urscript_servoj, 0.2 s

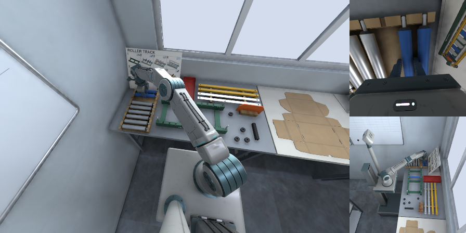R joints -34 75 25 41 -27 68 -39, 584 480 30, 0 0 -100, 100 2 0, 32. Torso joints 554. Base. Camera -9 160 731, 52 7 -85, 14 -99 0
servoj([-0.5992, 1.3044, 0.4430, 0.7105, -0.4658, 1.1909, -0.6794])
rq_move(181)
set_torso([0.554])
set_base([0.000, 0.000, 0.0000])

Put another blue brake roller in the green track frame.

servoj([-0.5949, 1.3024, 0.4447, 0.7195, -0.4617, 1.1797, -0.6724])
rq_move(255)
set_base([0.000, 0.000, 0.0002])
